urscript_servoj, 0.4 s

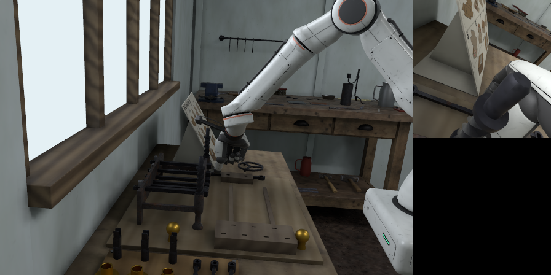R joints 21 35 105 -83 43 122, 617 -346 33, 19 -8 -98, -4 -100 8, 4, tips 25 48 155, 26 85 157, 9 62 105, -14 57 94, -30 56 84. Torso joints 511. Base. Camera 476 891 481, 15 -96 -26, -98 -16 5
servoj([0.3706, 0.6183, 1.8343, -1.4472, 0.7525, 2.1311])
rq_move(248)
set_thumb([0.025, 0.048, 0.155])
set_index([0.026, 0.085, 0.157])
set_middle([0.009, 0.062, 0.105])
set_ring([-0.014, 0.057, 0.094])
set_little([-0.030, 0.056, 0.084])
set_torso([0.511])
set_base([0.000, 0.000, 0.0000])

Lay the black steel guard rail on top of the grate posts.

servoj([0.3708, 0.6618, 1.8314, -1.4961, 0.7387, 2.2023])
set_thumb([0.024, 0.048, 0.154])
set_ring([-0.013, 0.057, 0.094])
set_little([-0.029, 0.056, 0.084])
set_base([0.000, 0.000, -0.0001])
